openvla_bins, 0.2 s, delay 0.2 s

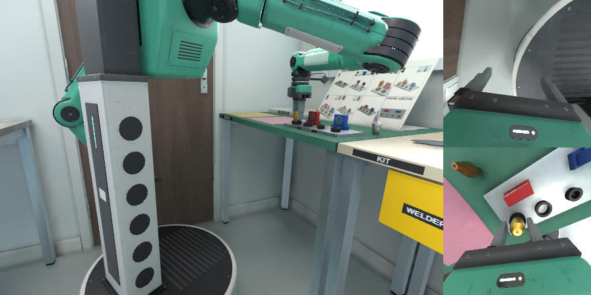R 311 -129 914, 0 97 25, 7 24 -97, 43. L -367 320 1093, 6 95 31, 58 22 -78, 110. Base. Camera 941, 1 -97 -24

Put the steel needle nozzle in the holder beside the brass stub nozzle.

128 119 125 128 128 128 106 128 128 128 128 128 128 255 128 128 128
